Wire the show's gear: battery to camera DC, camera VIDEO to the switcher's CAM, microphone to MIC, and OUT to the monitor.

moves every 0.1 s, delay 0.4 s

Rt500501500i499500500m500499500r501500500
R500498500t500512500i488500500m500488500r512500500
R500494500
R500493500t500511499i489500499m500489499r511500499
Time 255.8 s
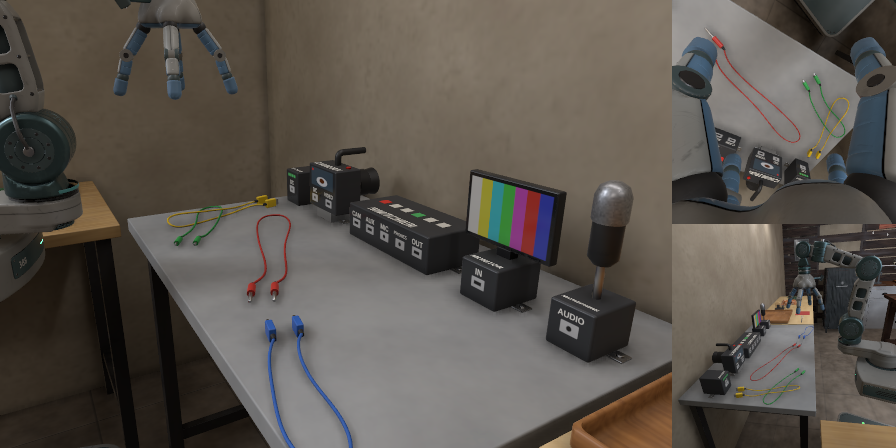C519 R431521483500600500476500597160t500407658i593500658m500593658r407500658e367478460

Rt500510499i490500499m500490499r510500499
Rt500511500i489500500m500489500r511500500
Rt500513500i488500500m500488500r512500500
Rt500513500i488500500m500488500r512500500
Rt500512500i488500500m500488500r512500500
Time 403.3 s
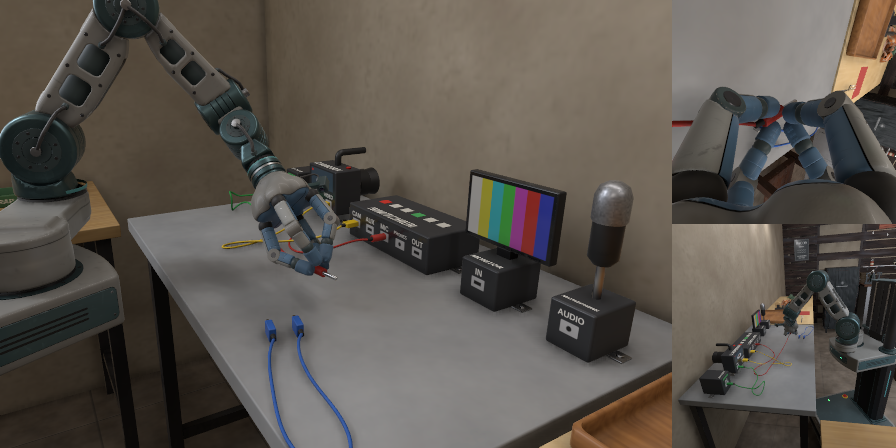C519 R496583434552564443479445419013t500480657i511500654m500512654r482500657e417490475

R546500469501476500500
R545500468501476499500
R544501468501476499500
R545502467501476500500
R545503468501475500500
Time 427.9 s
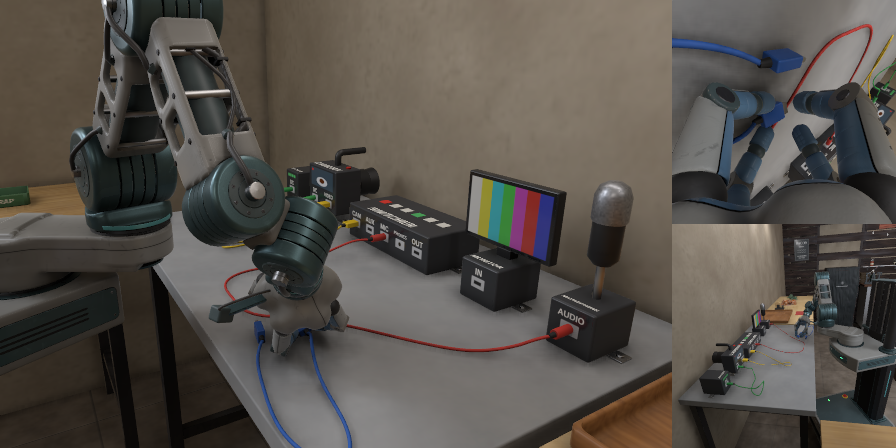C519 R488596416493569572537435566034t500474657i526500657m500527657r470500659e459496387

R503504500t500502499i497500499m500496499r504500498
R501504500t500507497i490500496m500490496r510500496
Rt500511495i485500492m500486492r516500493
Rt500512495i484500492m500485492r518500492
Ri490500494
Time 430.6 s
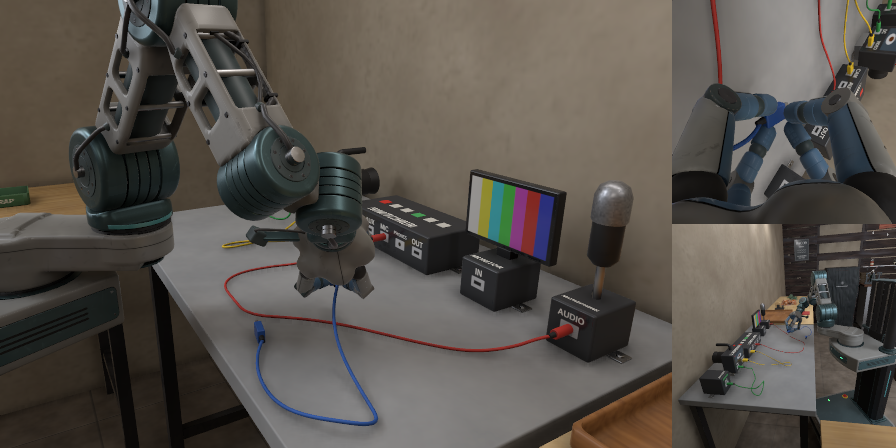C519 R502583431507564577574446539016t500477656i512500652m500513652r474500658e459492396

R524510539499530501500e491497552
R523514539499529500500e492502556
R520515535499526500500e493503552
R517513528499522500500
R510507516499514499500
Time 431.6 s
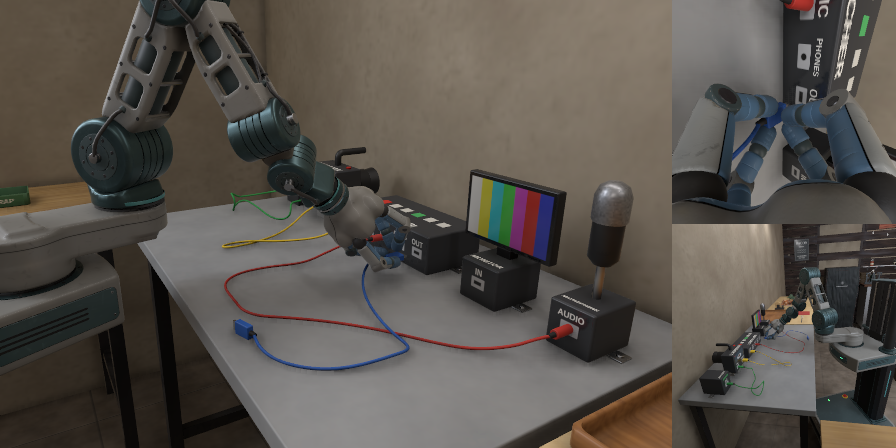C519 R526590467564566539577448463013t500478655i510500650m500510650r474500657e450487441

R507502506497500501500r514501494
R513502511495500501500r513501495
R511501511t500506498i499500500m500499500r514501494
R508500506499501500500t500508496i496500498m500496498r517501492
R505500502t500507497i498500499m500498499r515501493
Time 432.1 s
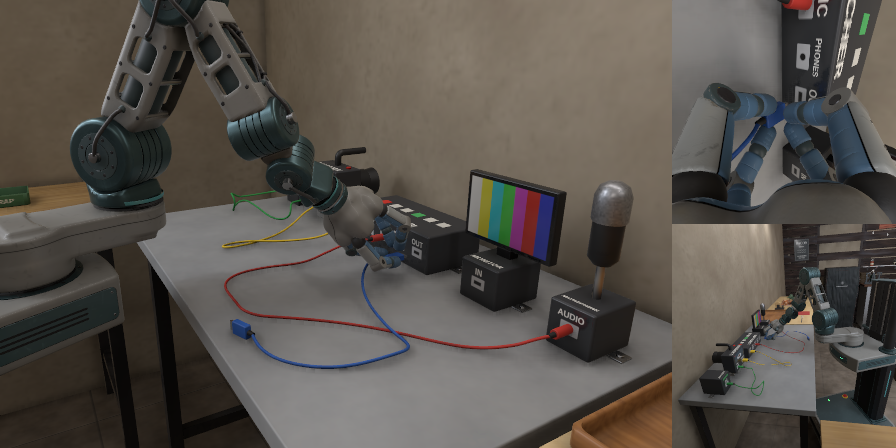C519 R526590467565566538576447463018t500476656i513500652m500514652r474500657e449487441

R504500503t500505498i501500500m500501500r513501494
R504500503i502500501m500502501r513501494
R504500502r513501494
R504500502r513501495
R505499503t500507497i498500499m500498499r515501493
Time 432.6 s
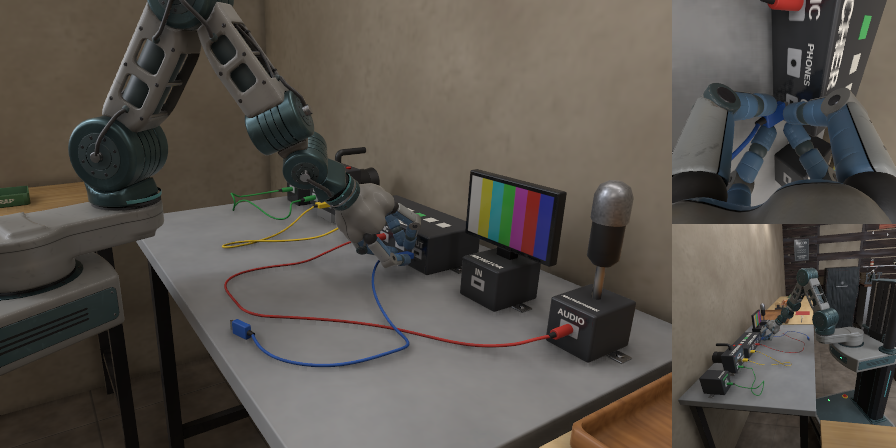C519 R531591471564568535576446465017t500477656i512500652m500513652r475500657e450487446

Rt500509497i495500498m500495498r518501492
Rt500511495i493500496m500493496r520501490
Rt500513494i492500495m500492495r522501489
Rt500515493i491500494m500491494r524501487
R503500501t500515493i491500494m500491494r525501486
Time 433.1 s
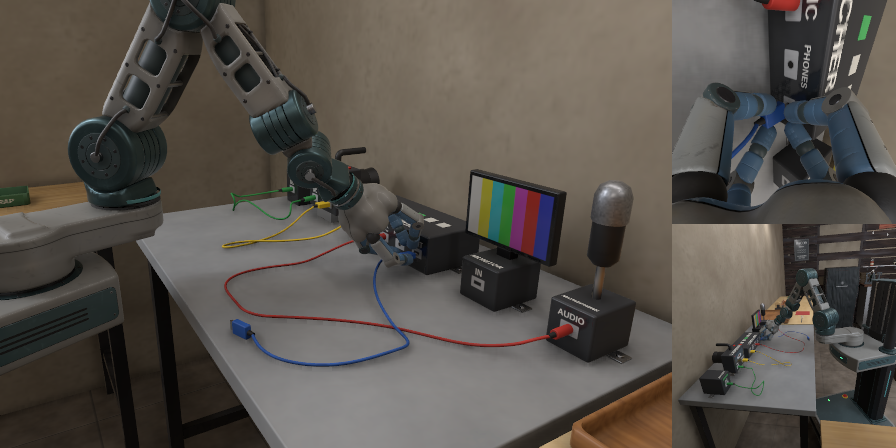C519 R533591472564568535577446465019t500476656i514500652m500514652r475500657e451488447

R506499503i491500495m500491495r525501487
R509499505
R510499506
R511500506
R510501506
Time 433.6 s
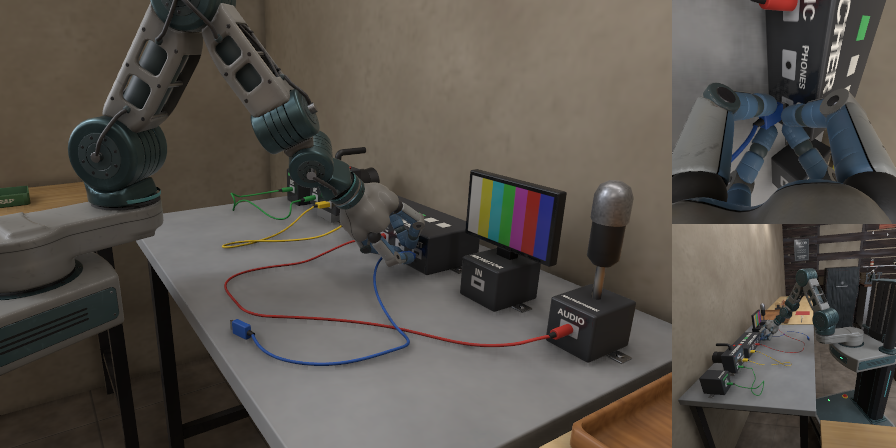C519 R533591472564569535577446465015t500476656i510500650m500510650r476500656e451488447

hold
hold
hold
R502499501
R501499501
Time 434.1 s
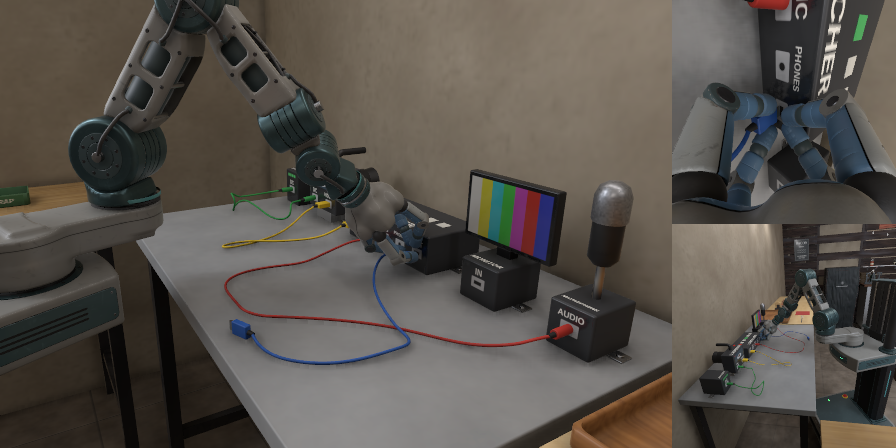C519 R535591473564569535577447465014t500477656i509500650m500510650r476500656e452489448

R499500499
R498500499
hold
R500500499t500510496i498500499m500498499r518500492
R500500499t500505499i505500503m500505503r511500496
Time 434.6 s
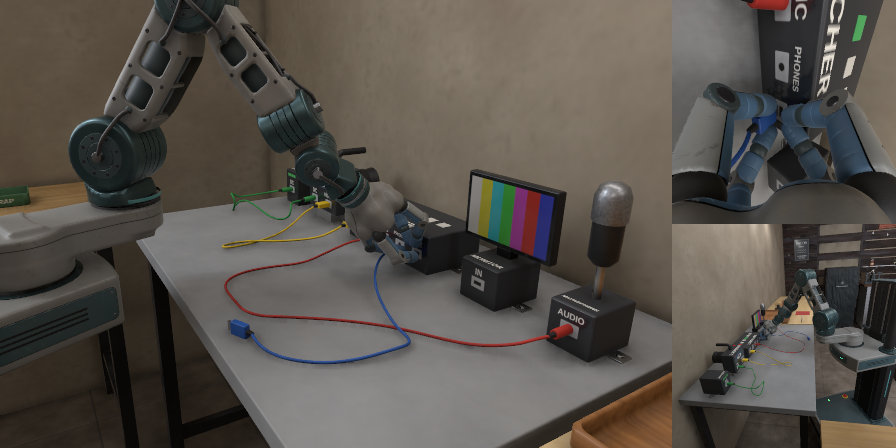C519 R535591473564568535577446465014t500477656i509500650m500510650r476500656e452489448

hold
R500500499
Rt500509496i499500499m500499499r513500494
R501500501t500511495i496500498m500496498r516500493
R502500502t500509496r513500494
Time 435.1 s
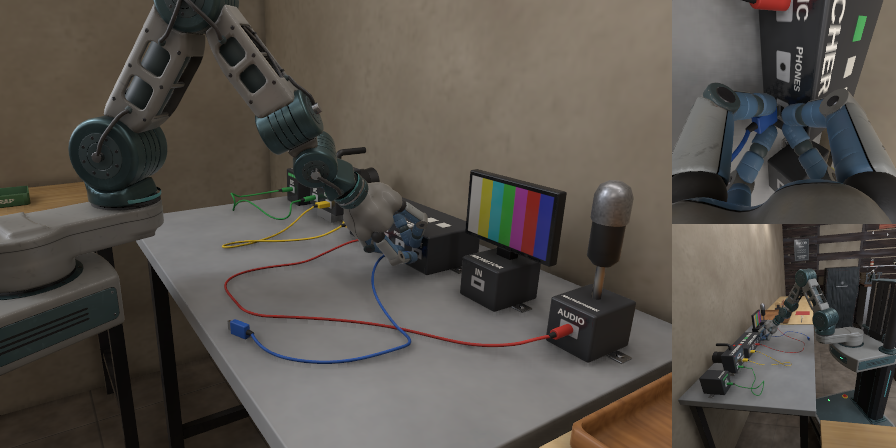C519 R534591473564568535576446465017t500476656i511500651m500512651r476500657e452488448

Rt500502499i499500500m500499500r505500498
Rt500498500i503500501m500503501r499500500
R499500499t500497500i505500501m500505501r497500500
R497499498t500498500r498500500
R495495497
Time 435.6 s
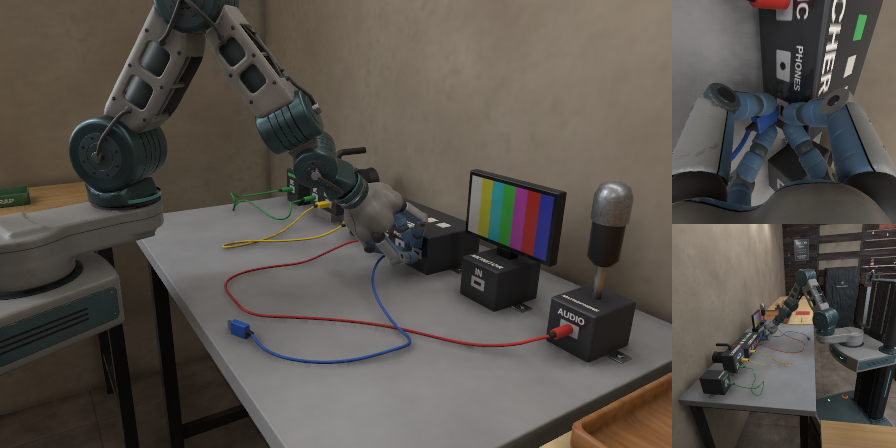C519 R535591473564568535576446465017t500476657i511500651m500511651r476500657e452489448

R492490495
R488481486i502500501m500502501
R486475479t500501500i507500503m500507503
R491482484i509500504m500509504
R497494495t500500501i509500504m500509504
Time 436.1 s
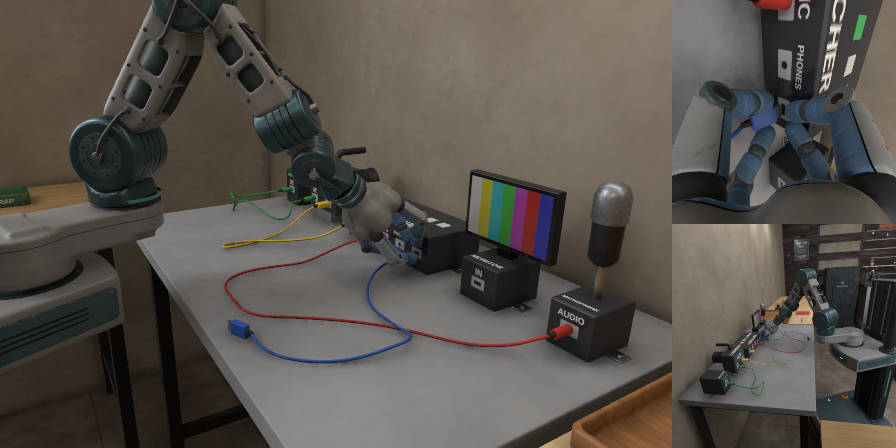C519 R534590472564568535576446465025t500472657i515500652m500516652r473500657e451488447

Ri506500503r499500501
Ri504500501r499500500
R498499498500498500500t500501500i501500501r501500500
R493497492500491501500
R486495484499483502500
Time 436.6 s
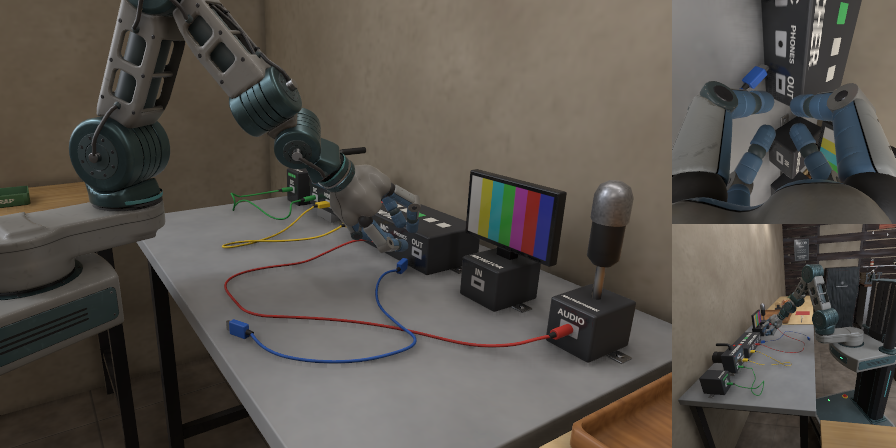C519 R529582466565568535576446464032t500473657i523500656m500524656r473500657e442483445

R480493477499476501500t500501500
R476492474500472501500
R474493472500470502500
R474494472499469502500
R474496472499468502500
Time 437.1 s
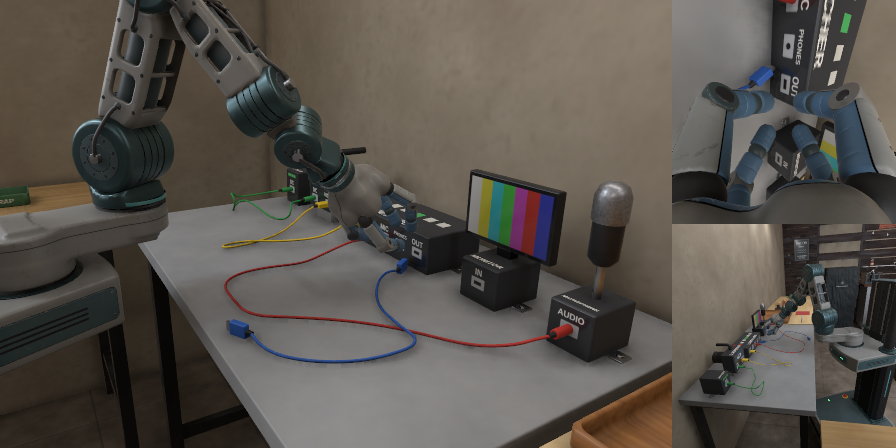C519 R526581463559569542581447475034t500473658i526500658m500526657r473500657e443482440

R473497472499468502500
R473498471499469502500
R473499471499469501500
R473501472499469501500
R474501473499469501500
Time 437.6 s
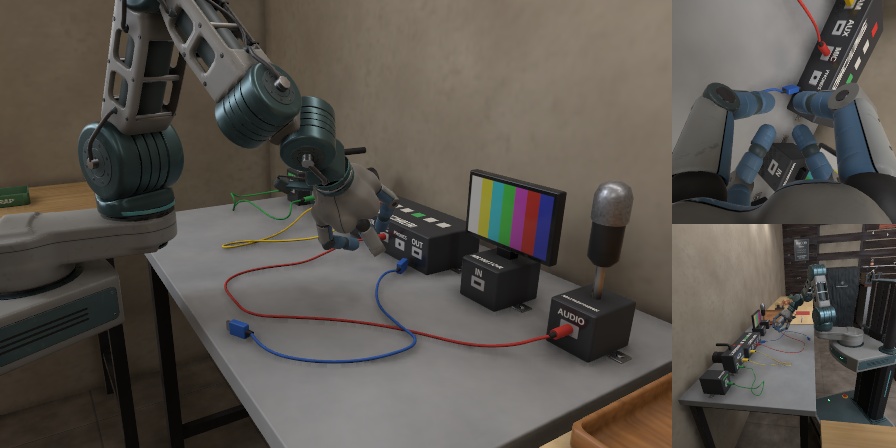C519 R512577449528571564583449521034t500474658i526500658m500526657r474500657e449484421

R474502473498469501500
R475503474498469501500
R476505475498469500500
R477506477498469500500
R478508479498470500500
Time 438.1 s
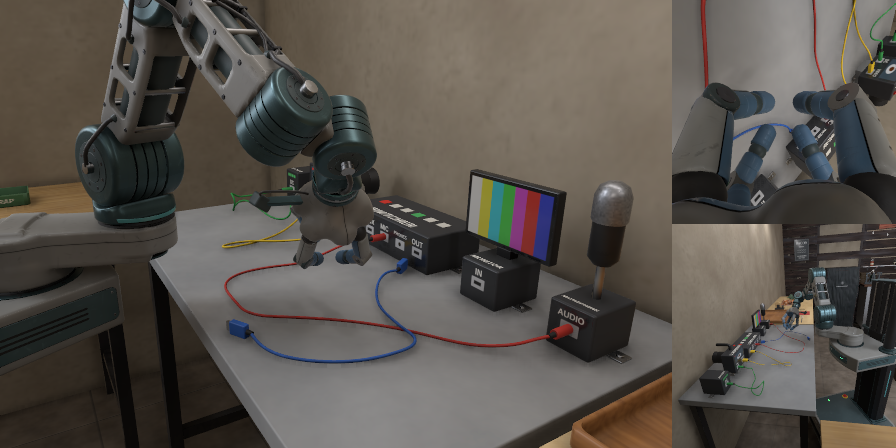C519 R497577434490573567560451563034t500474658i526500658m500526657r474500657e457489407

R481510481498472500500e501504527
R484508484498476500500
R487505489498480500500e497498537
R491503492498484500500e499492526
R496501496498490500500e501493515
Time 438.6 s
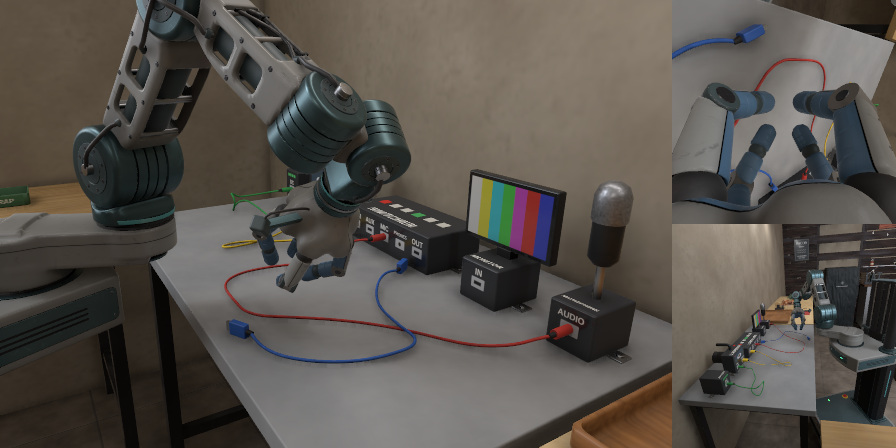C519 R484580421457575550517453586034t500474658i526500658m500526657r474500657e461492405

R499500499
hold
hold
R494503497505500495500
R486506494510501491500
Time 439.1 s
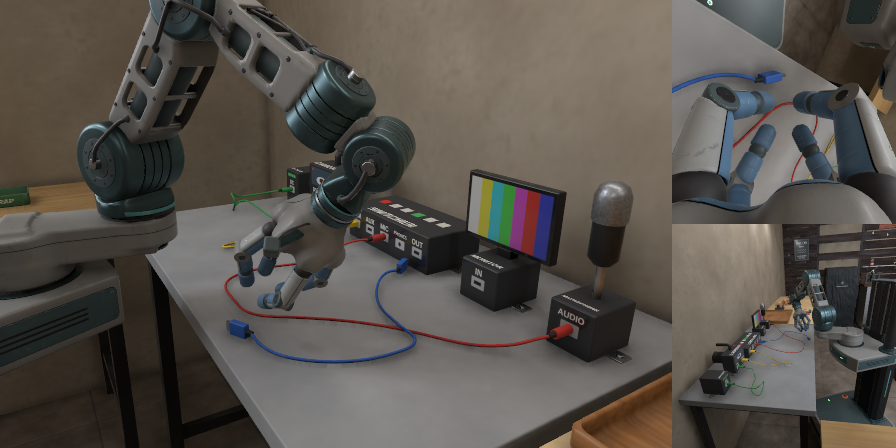C519 R477583414444576534490453588034t500474658i526500658m500527657r474500657e461491418

R482506493513502489500
R483507493514501489500
R483508494514501489500
R483509493513502489500
R482513492513502489500
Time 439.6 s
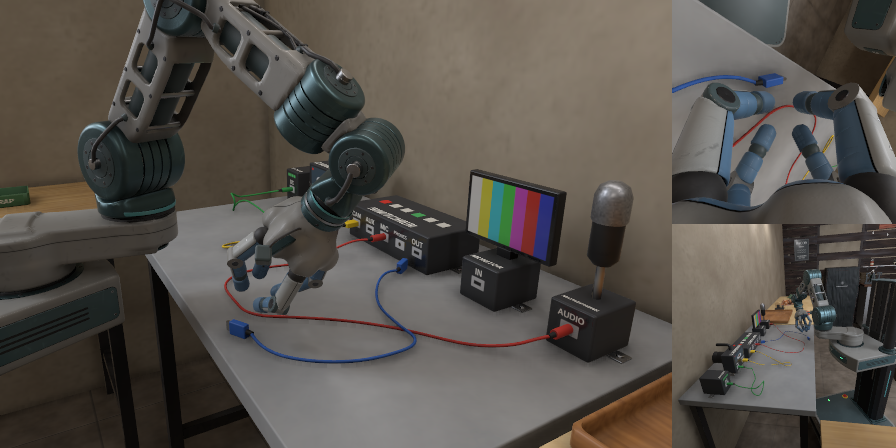C519 R474584413449577538486449585034t500474658i526500658m500527657r474500657e458490416

R482518493512501490500
R488517495507501494500
R496512499
R500508501500500499500
R501505501500499500500
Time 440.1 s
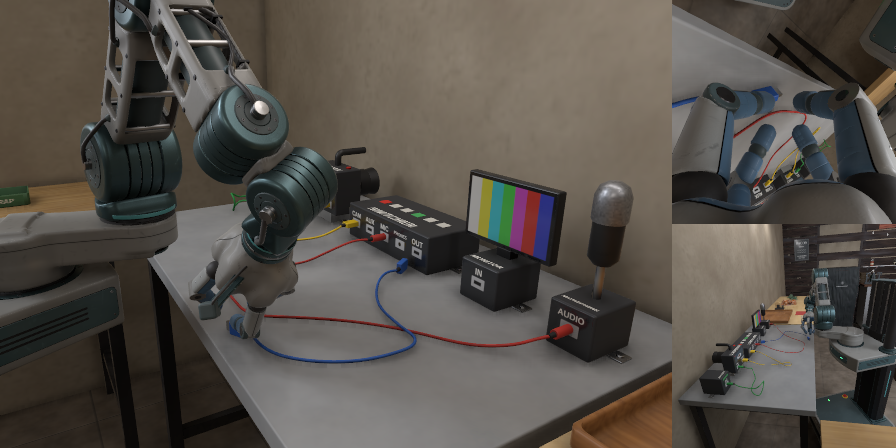C519 R466589410466574558476433570034t500474658i526500658m500527657r474500657e452490404

R503503503500499502500
R505503506500498504500
R506503508499498506500
R506502509497498508500r495500503
R506503509495498509500r493500504
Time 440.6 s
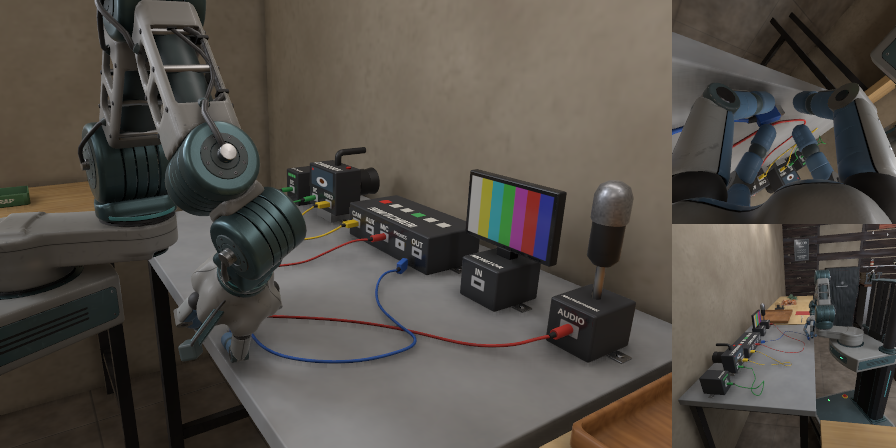C519 R463595409470571564472429565034t500474658i526500658m500527657r474500657e452492398

R505504507493498510500r492500505
R505503506491499511500r495500503
R506501507491498512500
R506501507490498512500r501500499
R505502506490499512500r502500499
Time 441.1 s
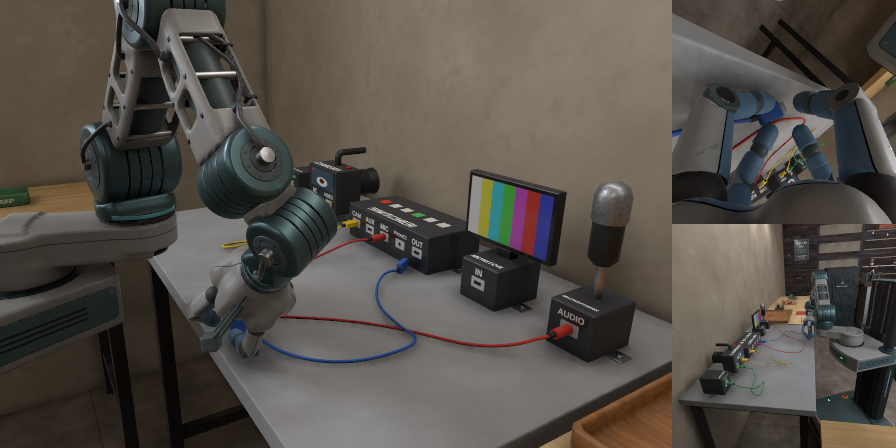C519 R466595413461569561477429566034t500474658i526500658m500527657r475500657e457494400

R504502506490499511500r503500499
R504502505491499511500r502500499
R505503505493500510500
R504503503495500509500i494500500m500495501r503500499
R502503502497500505500i489500500m500489500
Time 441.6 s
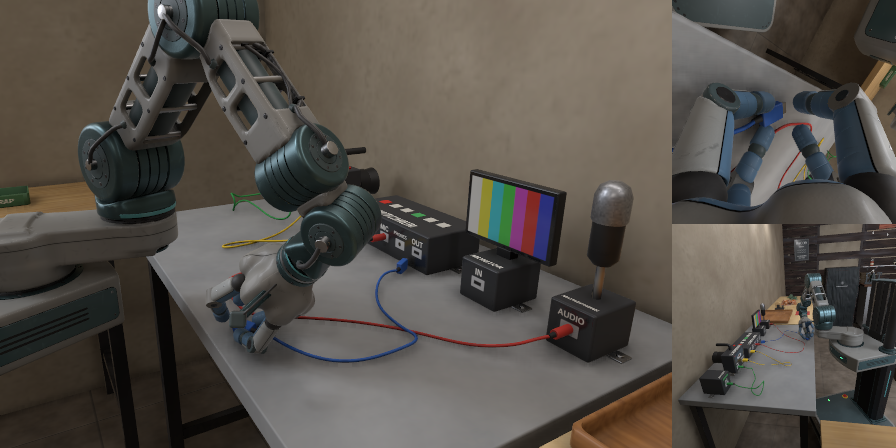C519 R468596415445568548489437577033t500474658i526500658m500527657r472500659e464497408

R501504501499500502500t500501500i492500500m500491501
Rt500505498i495500497m500496497r507500497
Rt500510496i491500493m500493494r514500494
Rt500513494i487500491m500488491r519500491
Rm500490493
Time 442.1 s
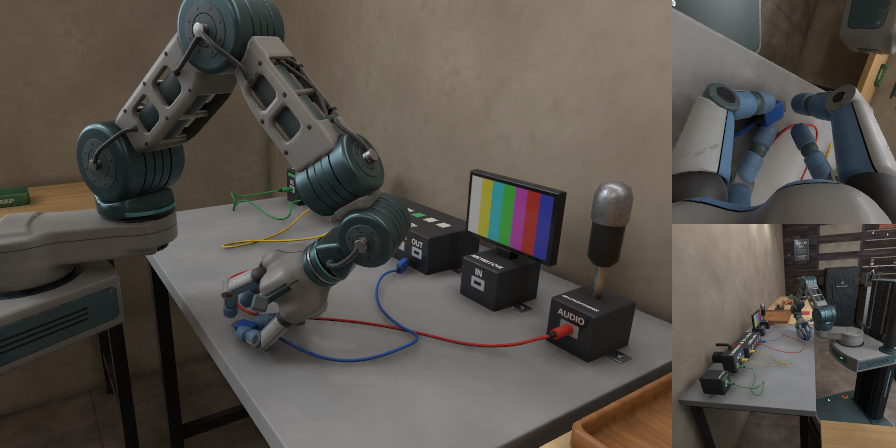C519 R469597417434563540498446584029t500474657i522500658m500523658r475500658e470501412

Ri494500496m500494496
hold
Rt500514494i493500496m500493496r521500490
R500498499t500516492i491500494m500490494r524500487
R500493499i490500494r525500487
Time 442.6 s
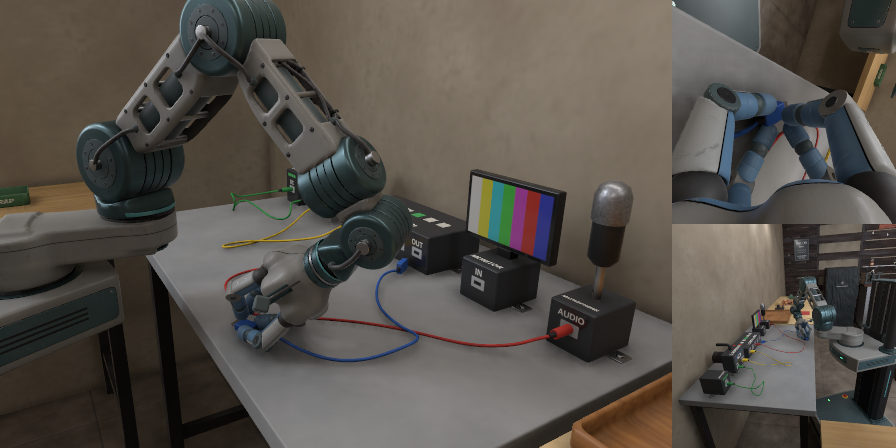C519 R469597417433563540499446584016t500476656i509500651m500511651r476500657e471501412

R501483499t500514494i494500496m500493496r522500489
R502477498t500508497i501500500m500501500r514500494
R502483498t500506498i504500502m500504502r511500496
Rt500508497i501500500m500501500r514500494
Rt500507497i501500501m500501501r512500495
Ri501500501
R501500501
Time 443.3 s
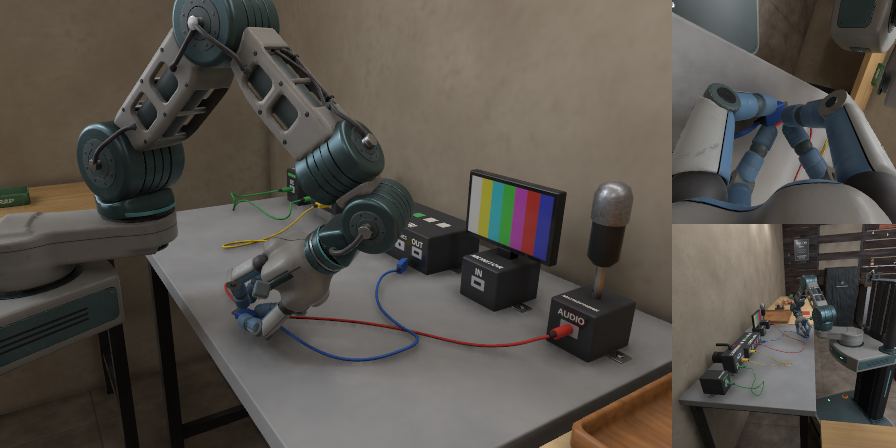C519 R470591417434563540499446584016t500476656i509500651m500511651r476500657e468498413

R505498501500505500500
R510497501500509500500
R511495501500511500500t500508497i499500499m500499499r514500494
R515494501500514499500t500510496i495500497m500495497r518500492
R521491502500521499500t500512495i492500496m500493496r520500490
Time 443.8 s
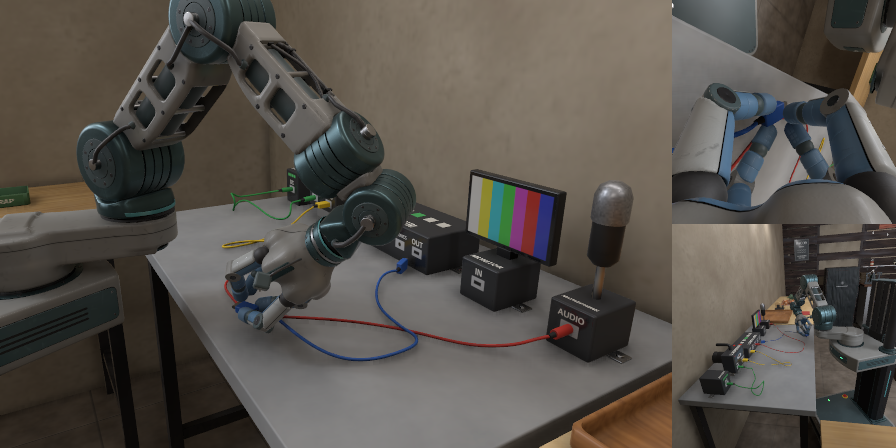C519 R470590417434563540499446584019t500476657i512500653m500514653r475500657e468498413

R526489504501528500500t500514493i490500494m500490494r524500487
R531489505502531500500t500516492i489500493m500489494r526500486
R535491507502531500500m500490494
R537494508502531499500
R539496508501532499500
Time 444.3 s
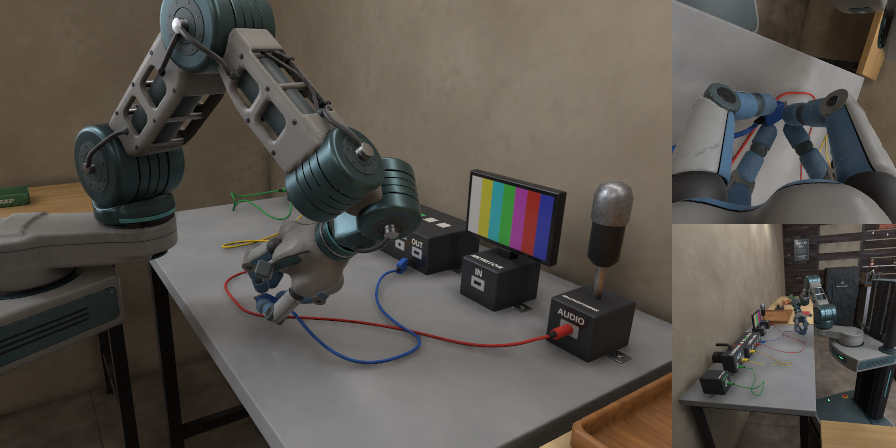C519 R479587418445565552517448583017t500476657i510500651m500512651r476500657e469500398

R540497508500532499500
R540498509500531499500
R540500509500531500500
R541501508500531500500
R540502508499531499500
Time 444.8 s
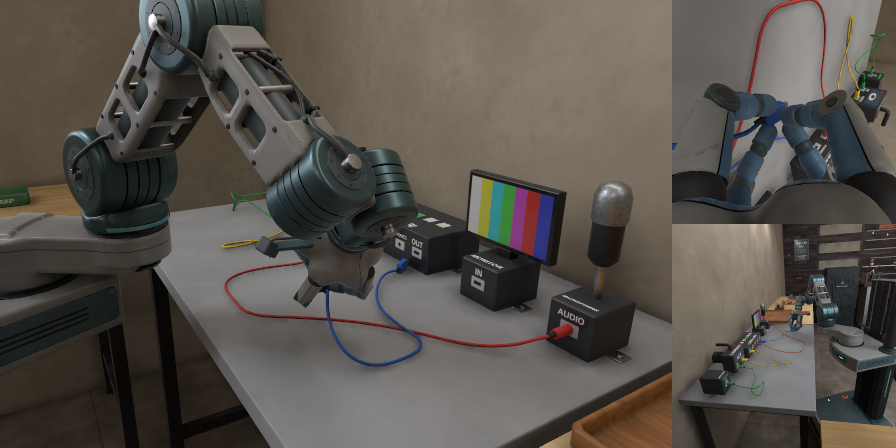C519 R498583423481565574558447562015t500477656i509500650m500511651r476500657e467500389

R539503509499531499500
R538505509499531500500
R537508509499531500500
R535510508498531500500
R532511508498530500500
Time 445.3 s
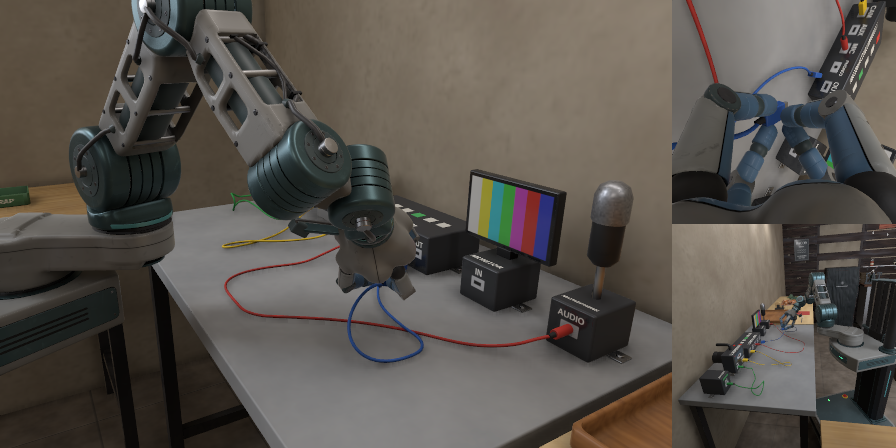C519 R520583428522565573582447523015t500477656i509500650m500511651r476500657e463495396

R528511508499527499500
R521510506499521499500
R511505502499512500500
hold
Rt500511495i495500497m500495497r522500489
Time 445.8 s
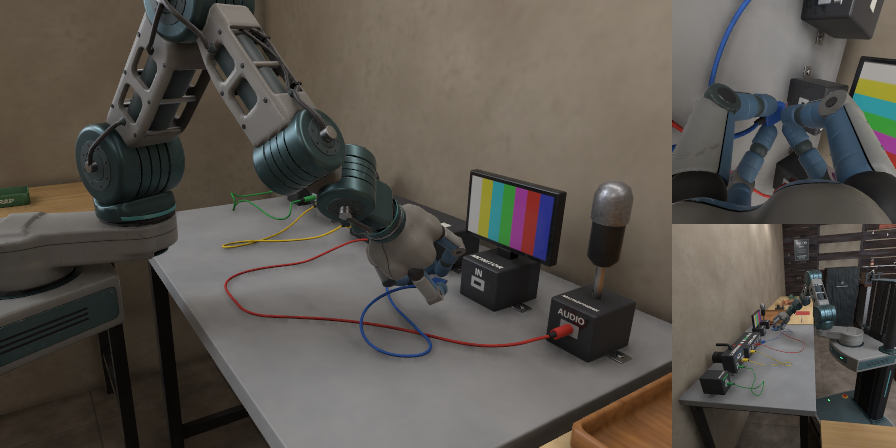C519 R540587432555567550583448478014t500477656i509500650m500511651r476500657e462492411

Rt500506498i502500501m500502501r514500493
R502501503498500499500t500505499i504500502m500504502r512500495
R508501508496500499500
R512500512495501499500
R511500510496501499500t500507497
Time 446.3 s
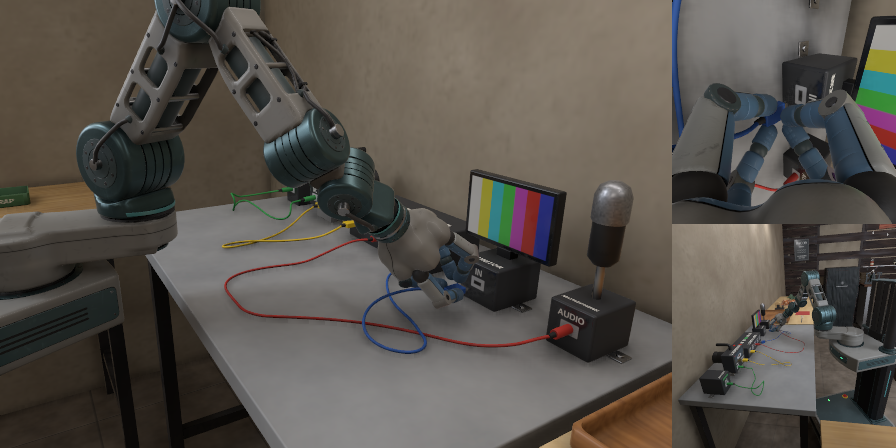C519 R546590433564567538577448463015t500477656i509500650m500511651r476500657e463492417

R507500506r513500494
R505500502r512500495
R504499502
R503500502
R502500501
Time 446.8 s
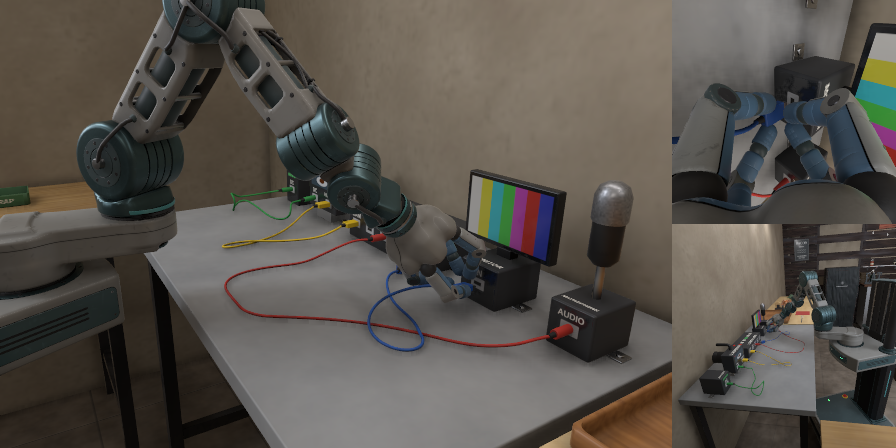C519 R550590437565568534576444465020t500475657i512500652m500514653r476500657e464492422

R502500501
hold
Rt500508497i498500499m500498499r514500494
Rt500510496i496500498m500495498r517500492
R500500500502500500500t500513494i492500495m500492495r521500489
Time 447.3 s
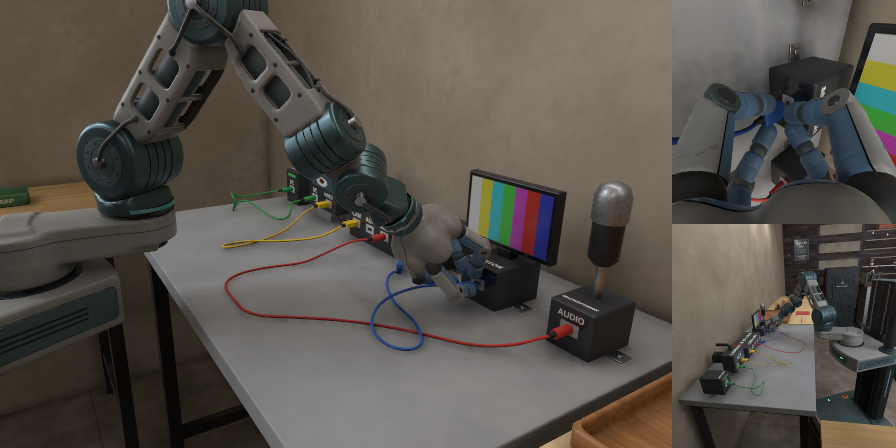C519 R552590438565568533575444465020t500476657i512500652m500514653r476500657e464493423

R500499499506500501500t500514493i490500494m500490494r524500487
R500499498508501503500t500515493r524500487
Rt500509497i499500500m500499500r517500493
R501500501t500506498i504500502m500504502r512500495
R502500502
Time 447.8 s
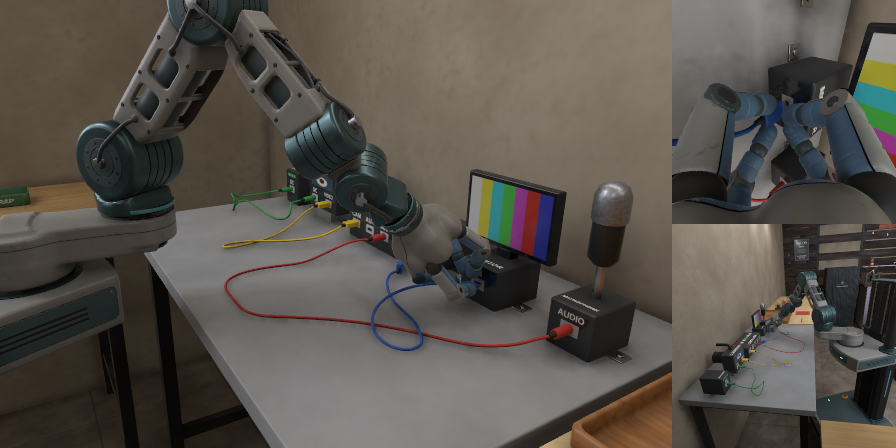C519 R552590438565568535576445464016t500476657i510500651m500511651r476500657e465493423

R503500502m500502501
R504500503t500508497i499500500m500499500r514500494
R505500503t500510496i496500498m500495498r517500492
Rt500512495i493500496m500493496r520500490
Rt500514494i492500495m500491495r522500489
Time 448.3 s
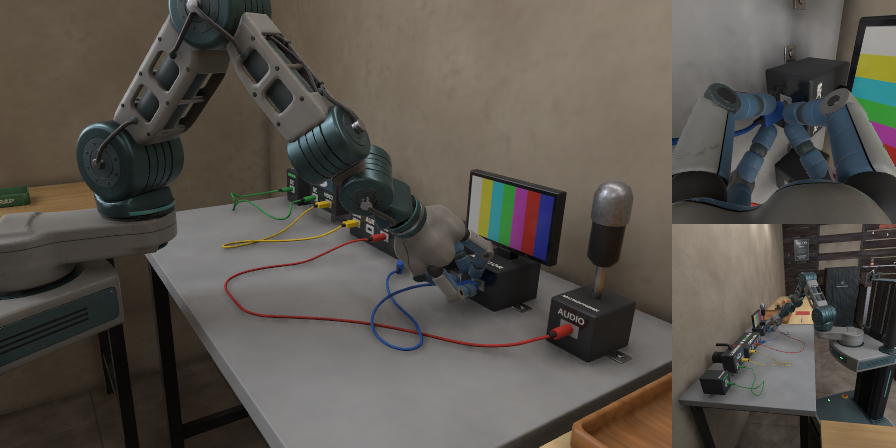C519 R552590438564567538577450460019t500476657i512500652m500514652r476500657e466494421

Rt500515493i490500494m500490494r525500487
Rt500516492i490500494m500490494r526500486
R504499503
R505499504
R507500505
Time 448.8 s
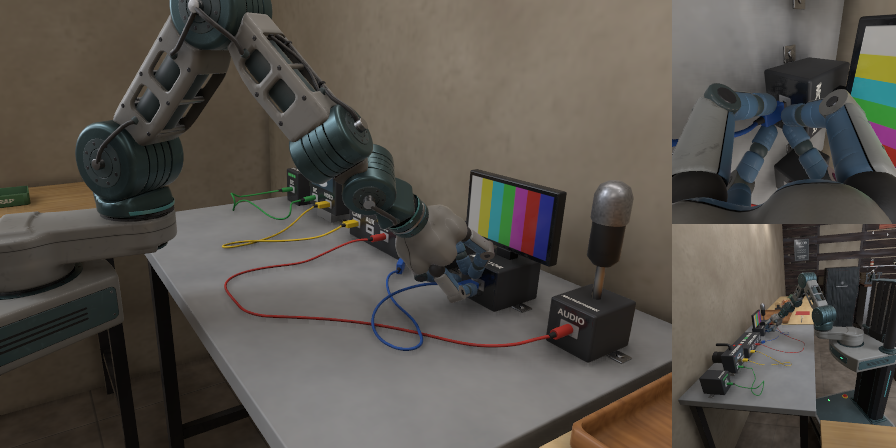C519 R553590438563568538577450460016t500476657i509500650m500511651r476500657e466494421

R508500505
R508500505
R508500506
R508501506
hold
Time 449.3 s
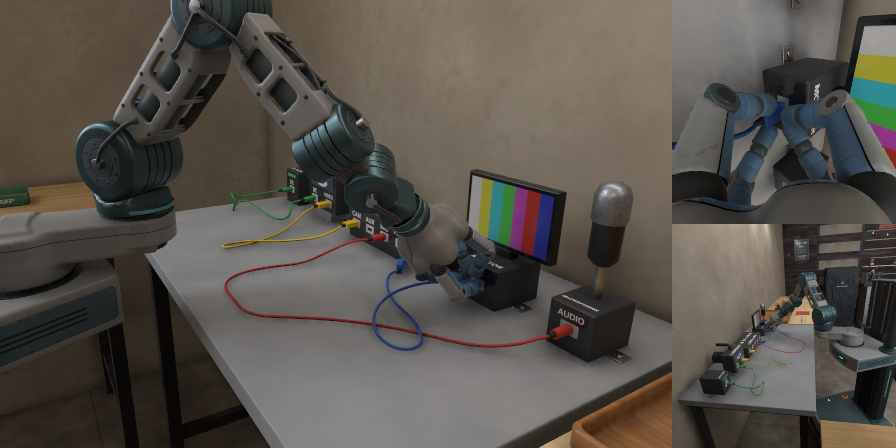C519 R553590438563568538577450460015t500477656i509500650m500511651r476500657e466494421

hold
R503500503
R501500501
R499500501
R498500500
hold
